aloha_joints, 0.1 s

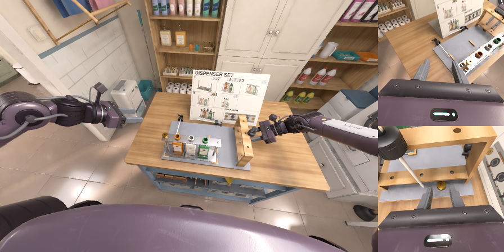R joints 88 52 -126 68 -24 56 -140, 547 -261 929, 1 77 -64, 100 -1 0, 38. L joints 114 105 -110 132 -47 8 -100, 453 275 1124, 58 -50 -64, -65 -76 0, 50. Torso joints 807. Base. Camera 130 10 1511, 61 8 -79, 13 -99 0
[1.989, 1.835, -1.918, 2.299, -0.825, 0.140, -1.743, 0.46, 1.534, 0.903, -2.202, 1.186, -0.418, 0.984, -2.452, 0.35, 0.807, 0.000, 0.000, 0.000]

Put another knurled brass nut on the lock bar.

[1.987, 1.831, -1.922, 2.297, -0.819, 0.136, -1.742, 0.46, 1.524, 0.895, -2.196, 1.181, -0.412, 0.979, -2.447, 0.35, 0.807, 0.000, 0.000, 0.000]
